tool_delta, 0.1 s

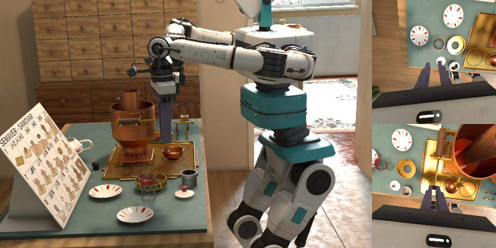R -82 472 1704, -15 99 0, 0 0 100, 12. L -78 450 1428, 0 100 0, -24 0 97, 26. Base. Camera 675, -1 28 96, 100 4 0

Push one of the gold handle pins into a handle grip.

R507500501500500500494 L500500500 B500500500
